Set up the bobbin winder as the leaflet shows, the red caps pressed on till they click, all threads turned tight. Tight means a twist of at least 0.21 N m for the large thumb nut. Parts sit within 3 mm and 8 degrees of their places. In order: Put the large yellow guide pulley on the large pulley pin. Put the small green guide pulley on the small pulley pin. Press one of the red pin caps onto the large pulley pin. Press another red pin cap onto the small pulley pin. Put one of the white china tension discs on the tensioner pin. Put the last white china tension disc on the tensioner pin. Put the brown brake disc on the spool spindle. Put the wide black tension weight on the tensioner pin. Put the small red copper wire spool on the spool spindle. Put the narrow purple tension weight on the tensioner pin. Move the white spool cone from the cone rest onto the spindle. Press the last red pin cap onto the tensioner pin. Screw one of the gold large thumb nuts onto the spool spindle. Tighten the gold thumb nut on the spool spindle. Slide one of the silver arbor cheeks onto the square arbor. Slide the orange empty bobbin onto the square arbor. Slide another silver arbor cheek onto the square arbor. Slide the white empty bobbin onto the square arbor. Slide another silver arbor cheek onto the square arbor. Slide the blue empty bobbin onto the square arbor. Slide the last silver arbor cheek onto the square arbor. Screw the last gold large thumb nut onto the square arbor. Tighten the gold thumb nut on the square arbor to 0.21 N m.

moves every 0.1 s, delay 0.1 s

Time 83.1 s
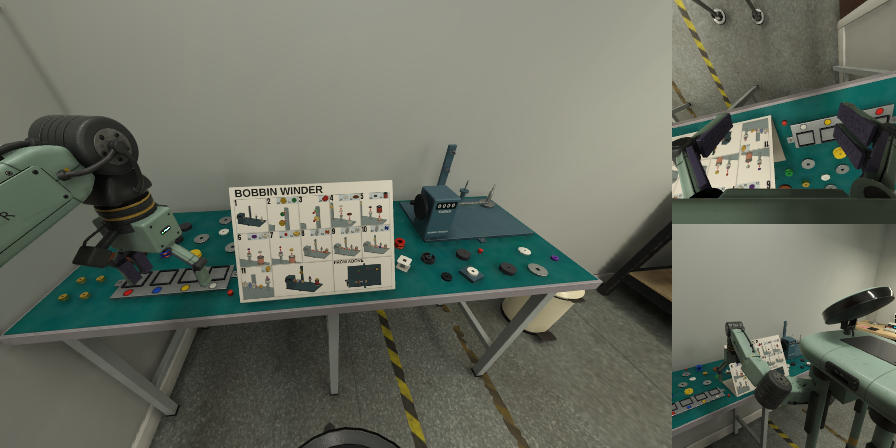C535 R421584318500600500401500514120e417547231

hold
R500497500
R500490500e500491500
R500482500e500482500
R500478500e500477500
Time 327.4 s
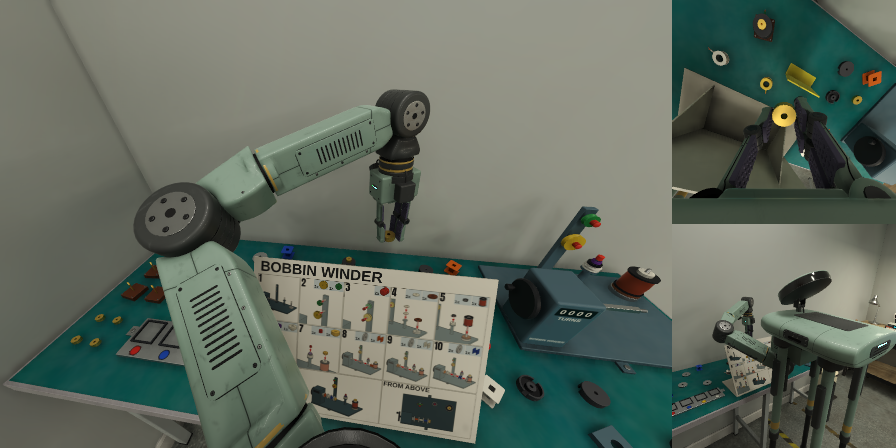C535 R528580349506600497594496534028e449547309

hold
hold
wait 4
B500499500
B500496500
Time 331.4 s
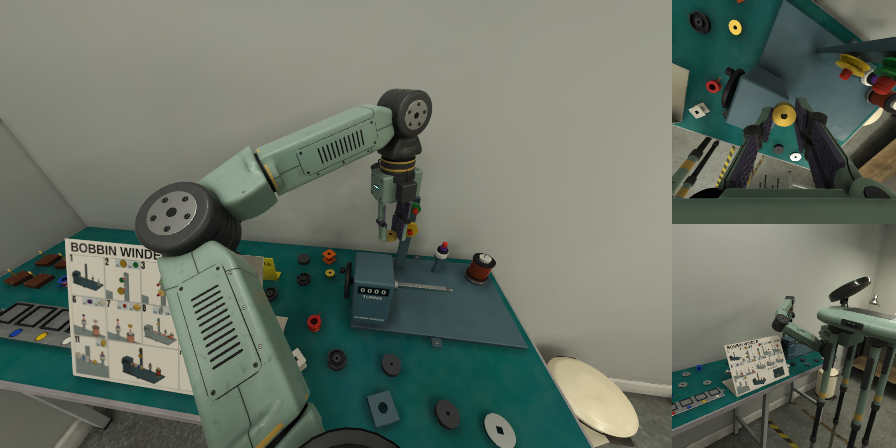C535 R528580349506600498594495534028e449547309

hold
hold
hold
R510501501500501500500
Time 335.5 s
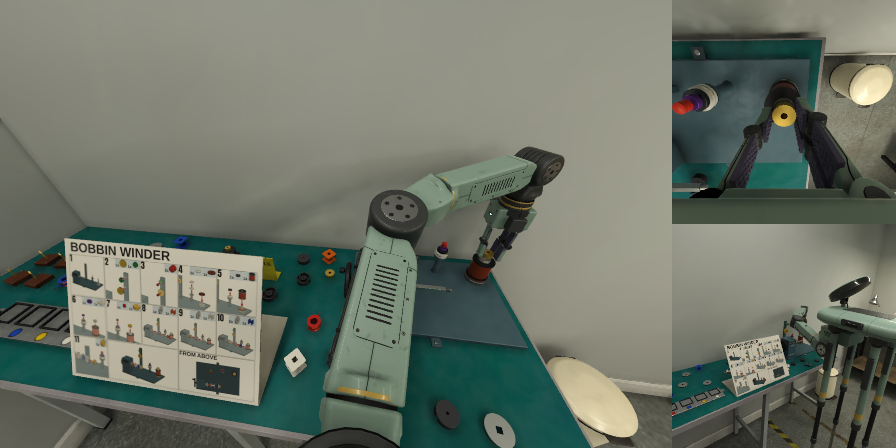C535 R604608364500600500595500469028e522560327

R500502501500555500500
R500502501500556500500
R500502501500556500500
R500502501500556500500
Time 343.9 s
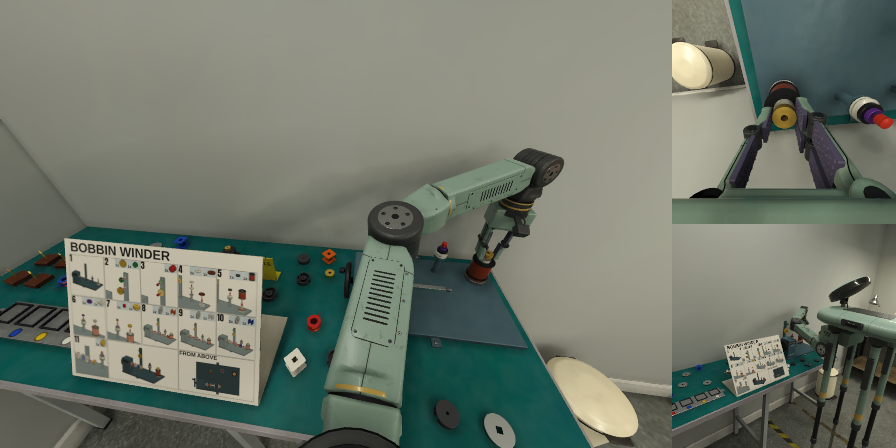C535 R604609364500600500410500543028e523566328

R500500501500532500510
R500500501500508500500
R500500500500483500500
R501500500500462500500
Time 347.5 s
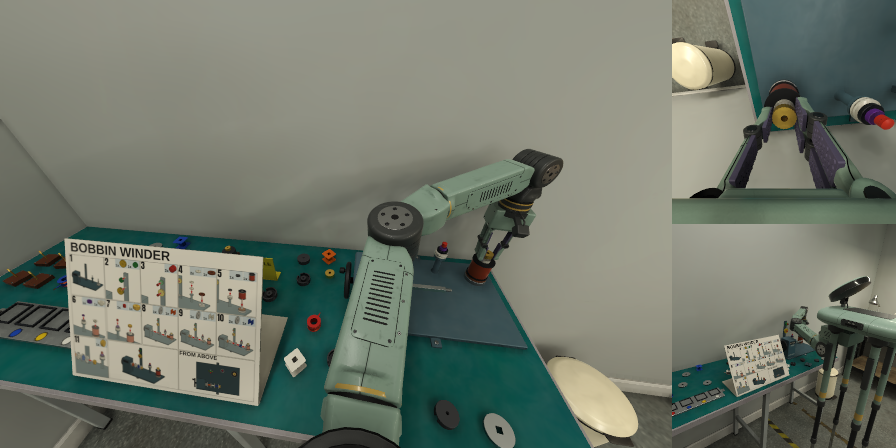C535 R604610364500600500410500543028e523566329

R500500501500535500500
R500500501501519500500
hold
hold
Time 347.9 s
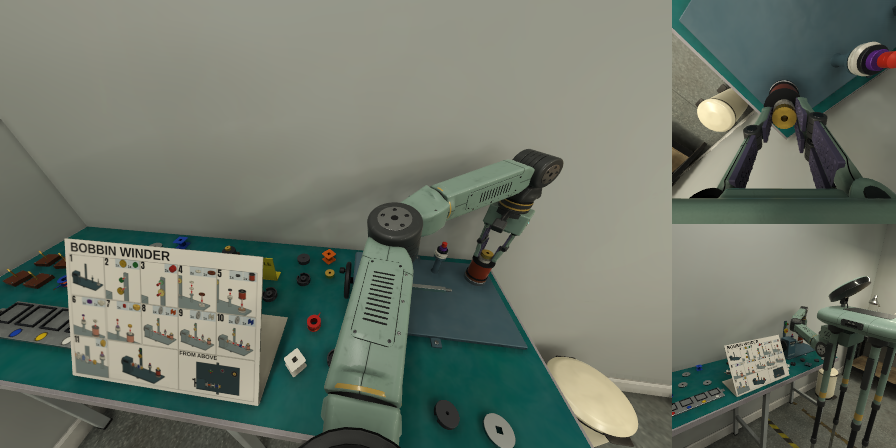C535 R604610364499600500436499577028e523566329

hold
R500500501500488500511
R500500501500474500500
R500500501500459500500
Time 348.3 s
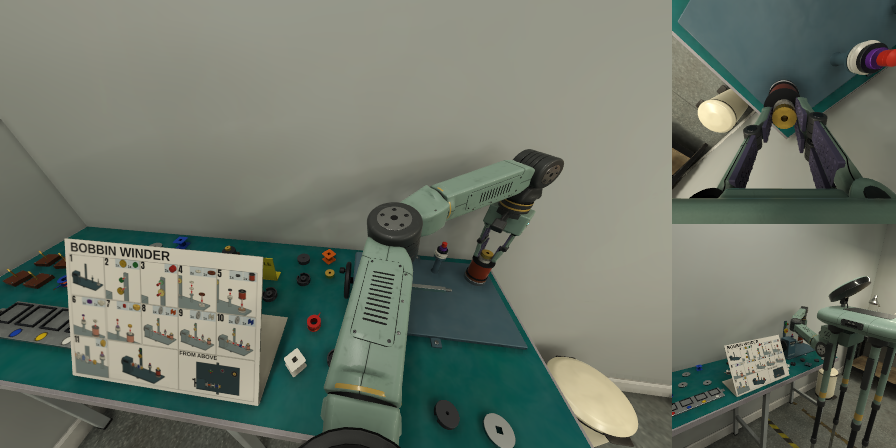C535 R604610364499600500428499570030e523566329

R501500500500449500500
R501500499500443500500
R500500499501444500500
R500500500501443500500
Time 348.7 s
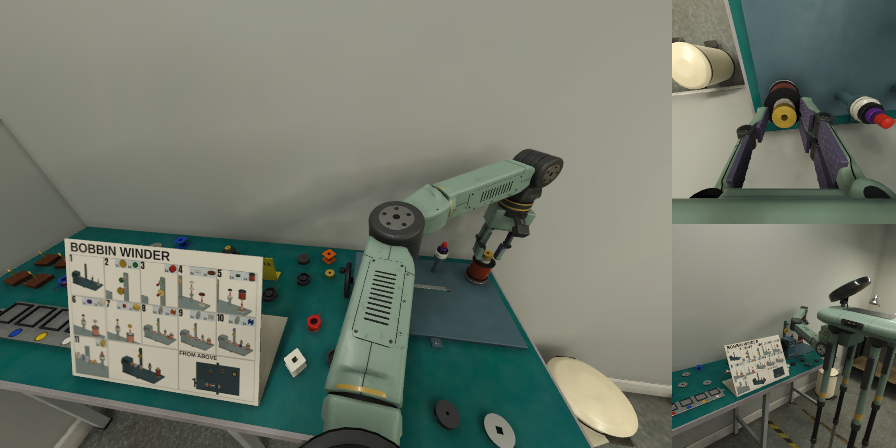C535 R604610364499600500400499504039e524565328

R500499501500443500500
R500500501500443500500
R500500500500442500500
R500500499500443500500e498502500
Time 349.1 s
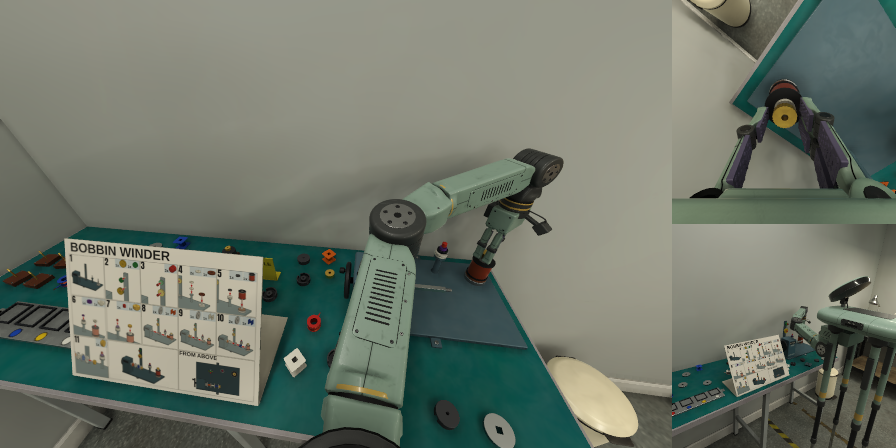C535 R604610364499600500421499438039e524564328

R500500500500443500500
R500501500500443500500
R500500500501443500500
R499499500501443500500
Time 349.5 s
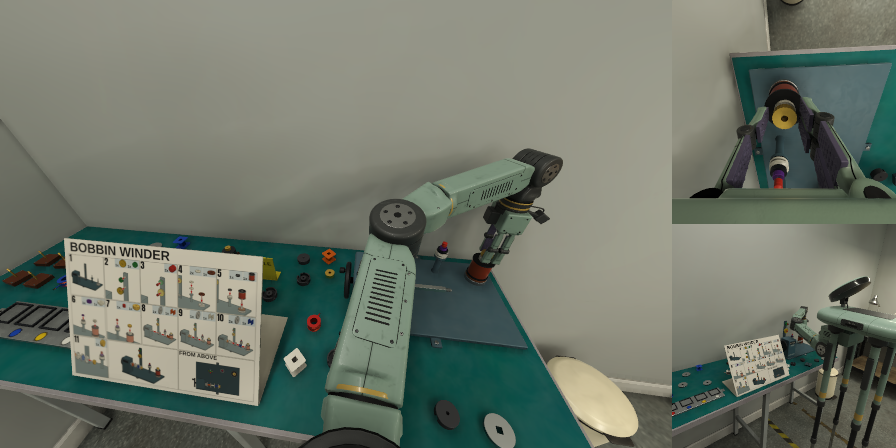C535 R604610364500600499492499400039e524564328

R499500500500444500500
R500500500500454500500
R500500500500468500487
R500499500500492500500
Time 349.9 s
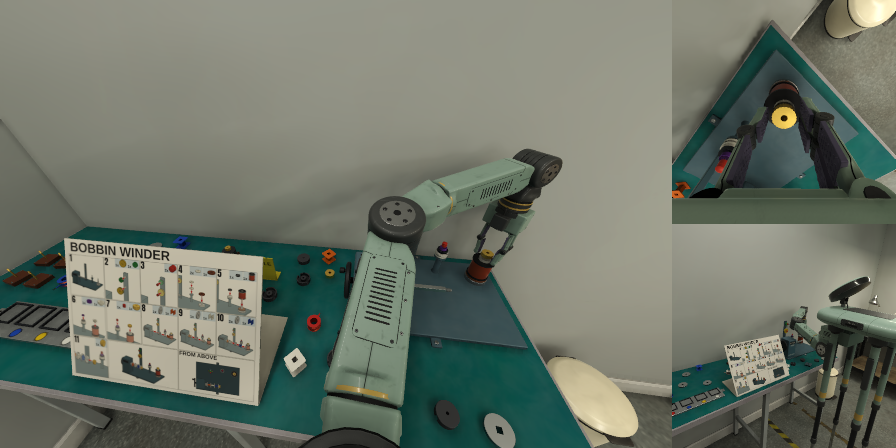C535 R604610364500600500567500426039e523563328

R500500500500518500500
R500500500500538500500
R501500500500550500500
R500500500500557500500
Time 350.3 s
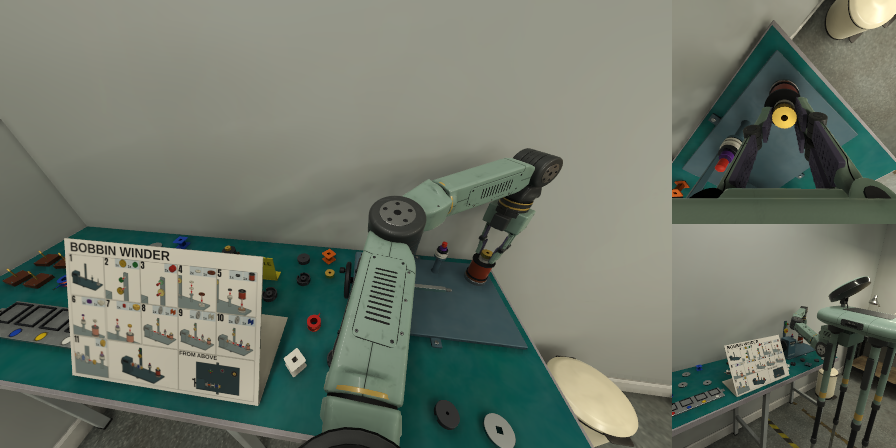C535 R604610364500600500542500409028e523563328

R500500500500558500497
R500500500500558500500
R500500500500558500500
R500500500499557500500
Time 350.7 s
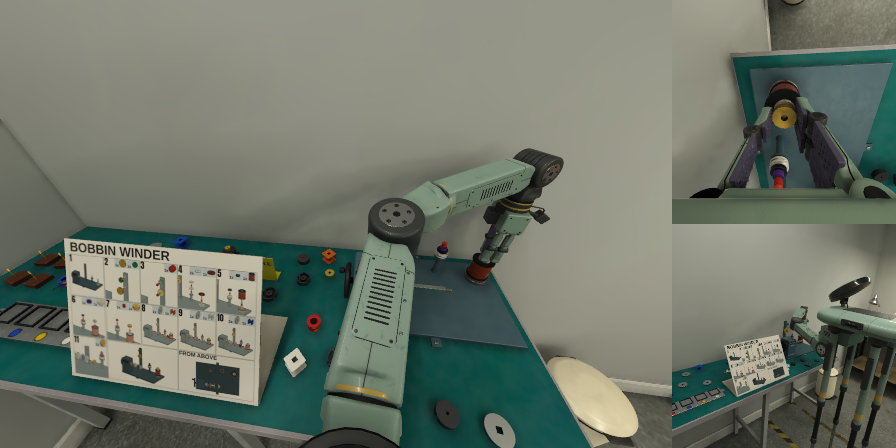C535 R604610364500600500462500408028e523564328

R500501500499557500500
R500500500500557500500
R500500500500557500500
R500500500500558500500
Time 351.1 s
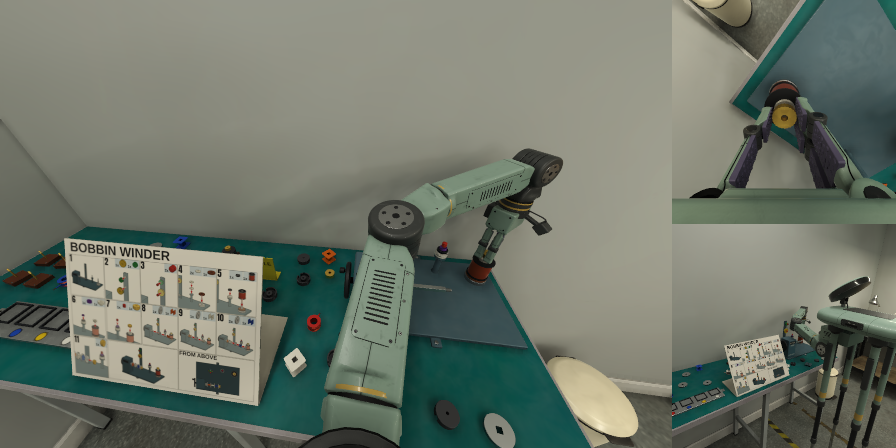C535 R604610364500600500411500454028e523565328

R500500500500558500500
R500500500500558500500
R500500500500556500500
R500500500500547500500
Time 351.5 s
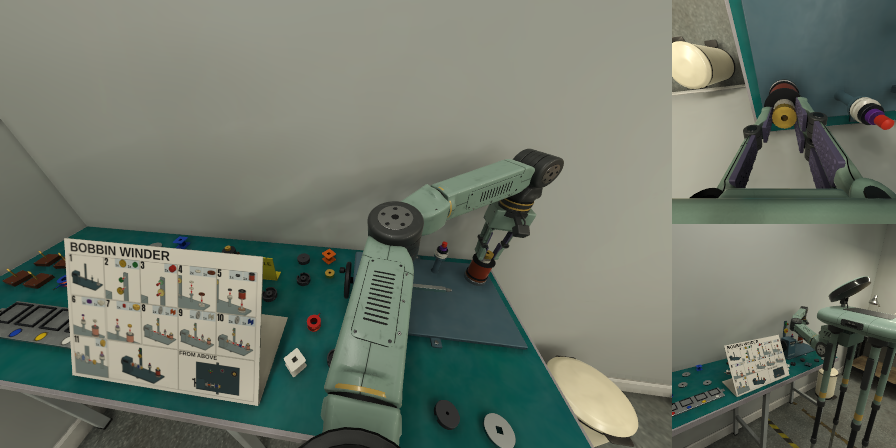C535 R604610364500600500410500543028e523566328

R500500500500532500511
R500500500500507500500
R500500500500483500500
R500500500500462500500
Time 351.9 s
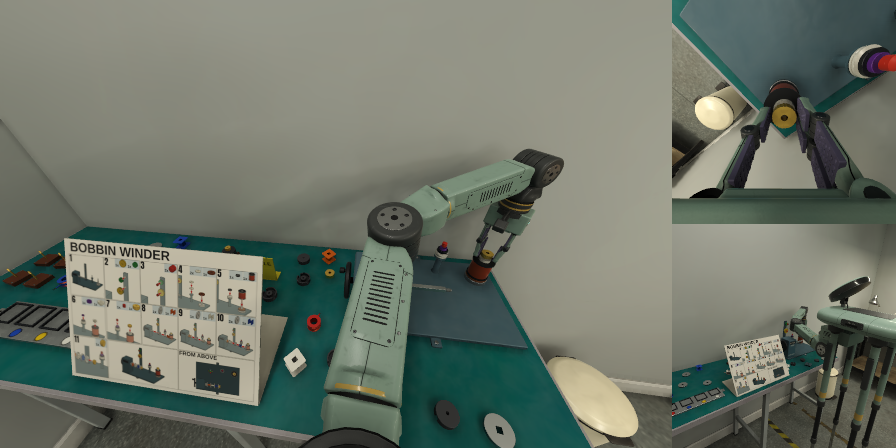C535 R604610364500600500427500569039e523566329

R500500500500450500500
R500500500500444500500
R500500501500442500500
R500500501500441500500
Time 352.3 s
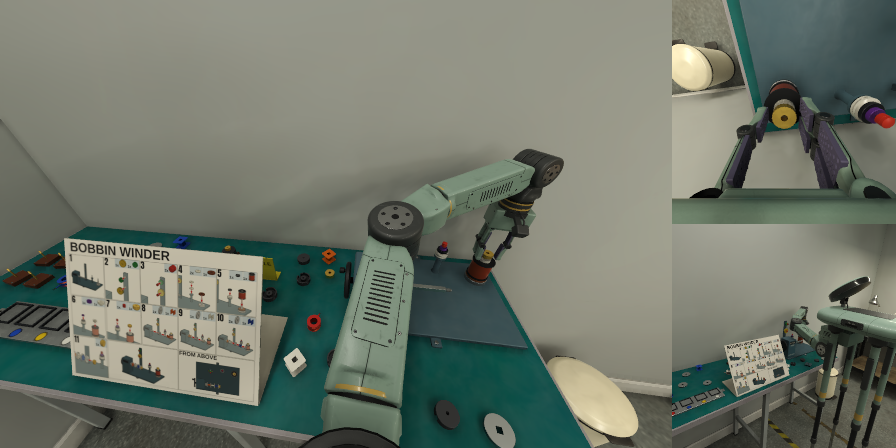C535 R604610364500600500400500505039e523565328

R500500500500443500500
R500500500500443500500
R500500500501443500500
R500500500501443500500e500502501
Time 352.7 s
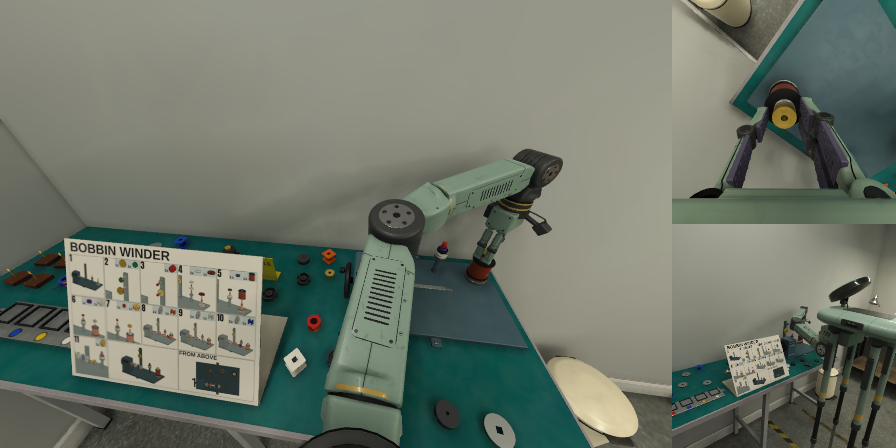C535 R604610364500600499422499438039e523564328

R500500500500443500500
R500500500500442500500
R500500500500443500500
R500500499500442500500
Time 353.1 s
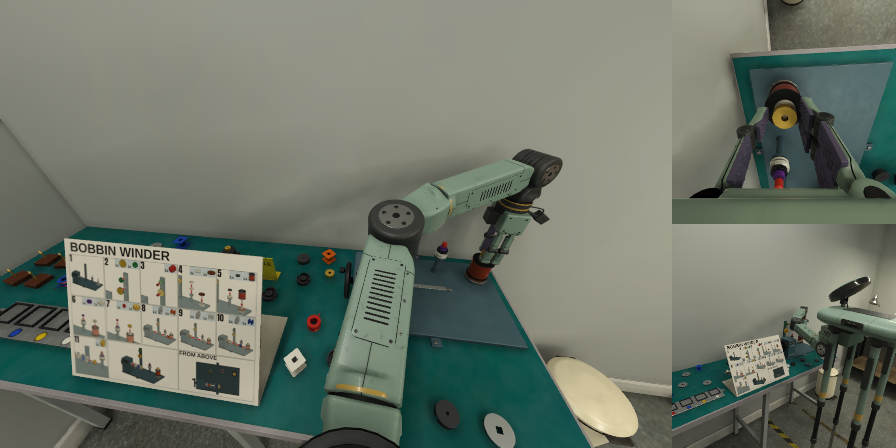C535 R604610364499600500502500400039e523564328

R500500500500444500500
R500500500500453500500
R500500500500468500487
R499500500500493500500
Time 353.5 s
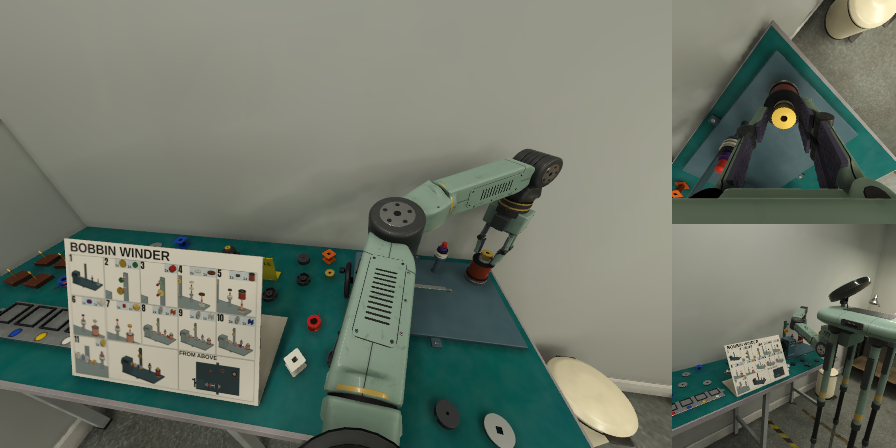C535 R604610364500600500563500422039e523563328

R500500500500517500500
R500500500500538500500
R501500500500551500500
R500500500500557500500
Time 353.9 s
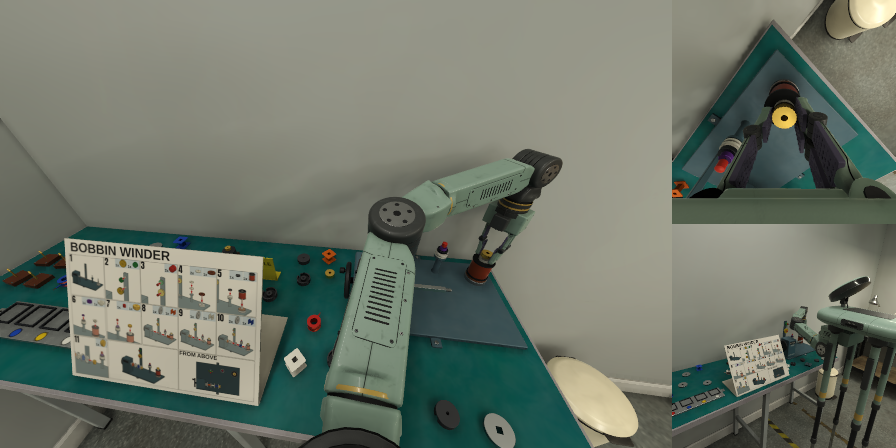C535 R604610364500600500542500409028e523564328

R500500500500558500497
R500500500500557500500
R501500500500557500500
R501500500500558500500
